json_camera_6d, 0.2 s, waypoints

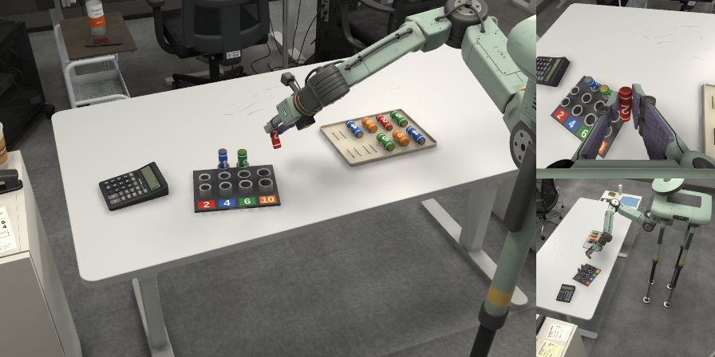R 17 -130 1499, -45 27 85, 79 -31 52, 19. Base. Camera 956, -1 -80 -61
{"arm": {"position": [0.017, -0.130, 1.499], "rotation": [-0.404, -0.912, 0.074, 0.793, -0.309, 0.524], "gripper": 0.019}, "base": [0.000, 0.000, 0.000]}

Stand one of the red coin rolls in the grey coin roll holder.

{"arm": {"position": [-0.027, -0.116, 1.486], "rotation": [-0.352, -0.932, -0.089, 0.764, -0.342, 0.547], "gripper": 0.010}, "base": [0.000, 0.000, 0.000]}
